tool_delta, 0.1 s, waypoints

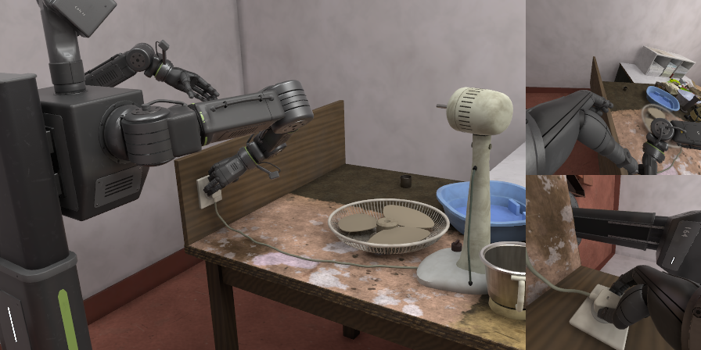R -170 510 1460, -62 61 50, -60 5 -80, 24, tips 17 20 104, 17 57 105, 6 55 104, -8 34 48, -18 32 46. L -184 271 1569, 56 60 -56, -60 -17 -78, 81, tips 13 10 103, 18 -89 104, 3 -89 105, -11 -90 102, -24 -88 86. Camera 646, -2 31 95, 100 7 0

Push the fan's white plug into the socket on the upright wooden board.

R499500502501500501485t501544475i500474489m498478489r500500500l500501499 L501500501500500500500
